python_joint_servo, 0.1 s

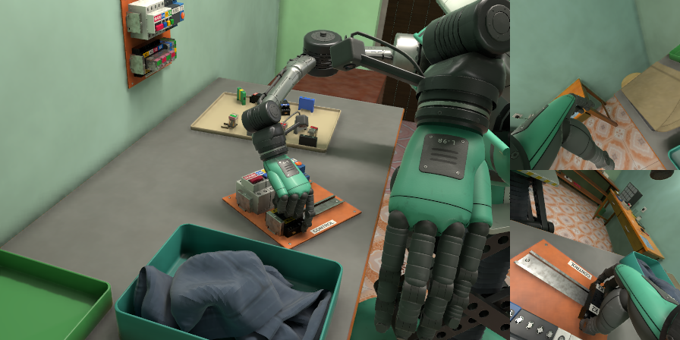R joints 102 18 -98 81 125 -65 -72, 466 70 23, 1 1 -100, -56 83 0, 47, tips 15 2 124, 15 83 125, 7 45 63, -10 43 56, -22 42 51. L joints 134 78 -85 86 56 -110 56, 470 577 326, -1 1 -100, -42 -91 -1, 96, tips 15 12 123, 21 -106 124, 4 -106 125, -13 -107 122, -28 -104 102. Torso joints 168. Base. Camera 641 903 628, -9 -86 -50, -100 8 4
right.servo_j([1.775, 0.317, -1.715, 1.411, 2.184, -1.140, -1.251])
right.gripper.move(0.047)
right.move_thumb(0.015, 0.002, 0.124)
right.move_index(0.015, 0.083, 0.125)
right.move_middle(0.007, 0.045, 0.063)
right.move_ring(-0.010, 0.043, 0.056)
right.move_little(-0.022, 0.042, 0.051)
left.servo_j([2.343, 1.362, -1.485, 1.494, 0.976, -1.919, 0.969])
left.gripper.move(0.096)
left.move_thumb(0.015, 0.012, 0.123)
left.move_index(0.021, -0.106, 0.124)
left.move_middle(0.004, -0.106, 0.125)
left.move_ring(-0.013, -0.107, 0.122)
left.move_little(-0.028, -0.104, 0.102)
torso.move(0.168)
base.move(0.000, 0.000, 0.000)

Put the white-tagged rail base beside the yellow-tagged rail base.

right.servo_j([1.791, 0.314, -1.737, 1.409, 2.206, -1.133, -1.261])
right.gripper.move(0.032)
right.move_thumb(0.016, 0.015, 0.124)
right.move_index(0.016, 0.073, 0.125)
right.move_ring(-0.010, 0.043, 0.055)
left.servo_j([2.346, 1.359, -1.483, 1.490, 0.975, -1.921, 0.966])
torso.move(0.167)
